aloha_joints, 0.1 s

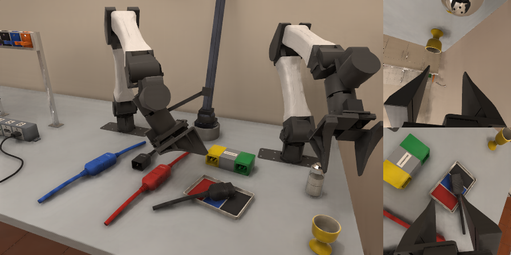R joints 44 16 101 39 65 98, 293 79 111, -3 56 -83, 76 55 35, 52. L joints -25 -41 141 29 81 -7, 303 391 132, 76 18 -63, -25 97 -1, 66. Camera 862 268 445, -85 -32 -42, -35 94 0
[-0.445, -0.712, 2.463, 0.510, 1.410, -0.115, 0.88, 0.767, 0.284, 1.761, 0.676, 1.135, 1.713, 0.70]

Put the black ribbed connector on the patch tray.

done
